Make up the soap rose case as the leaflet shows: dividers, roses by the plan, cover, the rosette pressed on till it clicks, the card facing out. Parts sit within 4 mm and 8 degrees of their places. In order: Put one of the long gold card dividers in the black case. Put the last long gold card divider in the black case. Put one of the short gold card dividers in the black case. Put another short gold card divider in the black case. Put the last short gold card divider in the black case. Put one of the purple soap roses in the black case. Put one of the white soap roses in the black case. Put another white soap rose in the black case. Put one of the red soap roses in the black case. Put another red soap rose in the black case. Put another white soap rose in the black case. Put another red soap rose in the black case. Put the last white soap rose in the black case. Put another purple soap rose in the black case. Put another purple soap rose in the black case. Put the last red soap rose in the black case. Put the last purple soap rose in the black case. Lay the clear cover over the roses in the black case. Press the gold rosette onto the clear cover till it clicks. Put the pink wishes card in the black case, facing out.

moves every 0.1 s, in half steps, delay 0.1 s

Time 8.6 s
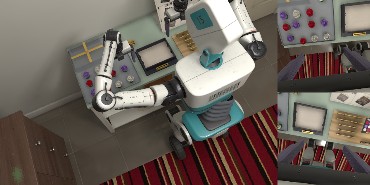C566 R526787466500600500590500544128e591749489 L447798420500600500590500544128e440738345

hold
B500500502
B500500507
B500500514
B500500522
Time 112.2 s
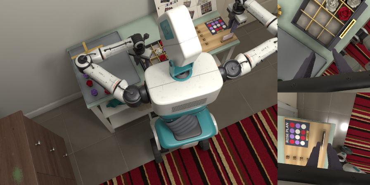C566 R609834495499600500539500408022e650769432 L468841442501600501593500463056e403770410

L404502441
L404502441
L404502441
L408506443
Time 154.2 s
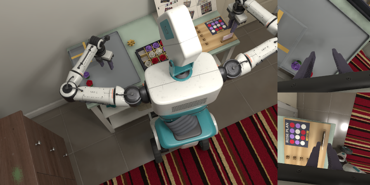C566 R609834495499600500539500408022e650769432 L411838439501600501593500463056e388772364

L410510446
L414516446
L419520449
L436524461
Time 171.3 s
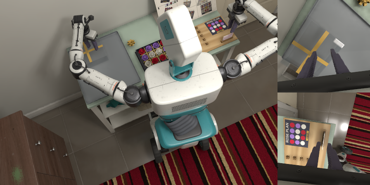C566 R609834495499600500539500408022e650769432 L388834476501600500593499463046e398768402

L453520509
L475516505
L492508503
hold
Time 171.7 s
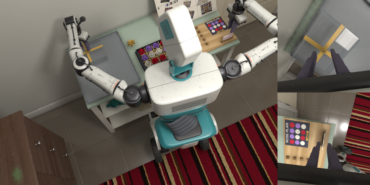C566 R609834495500600500539500408022e650769432 L377838478501600499593499463046e400770407

hold
L502516498
L504532496
L502538496
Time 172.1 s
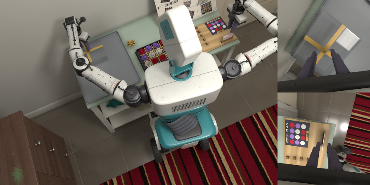C566 R609834495499600500539500408022e650769432 L377839478500600500593500463046e400771406

L500534500
L500520500
hold
hold
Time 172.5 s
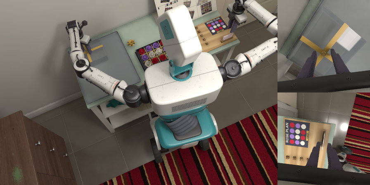C566 R609834495499600500539500408022e650769432 L377846477500600500593500463046e400774406

L500500500500500500460
L500500500500500500460
L500500500500500500460
hold
L500500500500500500471
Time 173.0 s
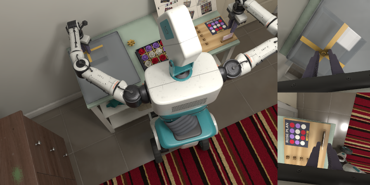C566 R609834495499600500539500408022e650769432 L377846477500600500593500463019e400774406

hold
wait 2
L500480500
L504458500
L522434500
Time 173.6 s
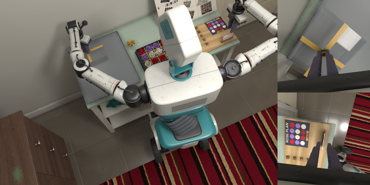C566 R609834495500600500539500408022e650769432 L377844477500600500593500463014e399772405

L547422497e492464479
L573432496e492464481
L593452496e494478481
L603470496e497484490
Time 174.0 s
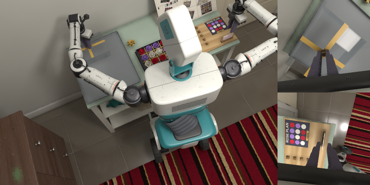C566 R609834495500600500539500408022e650769432 L386831477499600500593501463014e398767402

L607476494
L609484494
L611490496
L611494496
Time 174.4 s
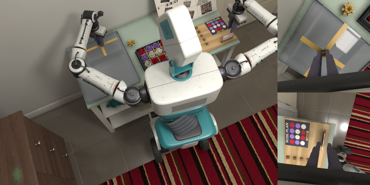C566 R609834495500600500539500408022e650769432 L409826475499600500593501463014e398764401

L611496496e517490526
L611498496e521490531
L609498496e524492535
L609500494e528492537
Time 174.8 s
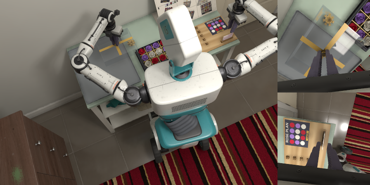C566 R609834495500600500539500408022e650769432 L433825475499600500593501463014e401762407

L609500494e534488540
L609498496
L609500496
L609502494
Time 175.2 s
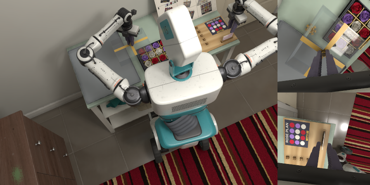C566 R609834495500600500539500408022e650769432 L457825473499600500593501463014e409760416

L607502494
L603504496e557494545
L595508497e556492539
L571510498
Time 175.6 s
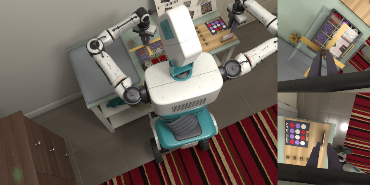C566 R609834495500600500539500408022e650769432 L480826472499600500593501463014e421760426

L542510499
L518506500
hold
hold
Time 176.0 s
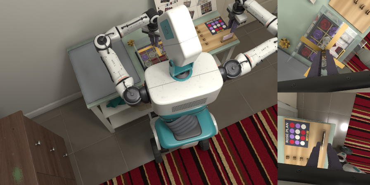C566 R609834495500600500539500408022e650769432 L491828472500600500593500463014e428760431

hold
L500512500
L500526500
L500532500
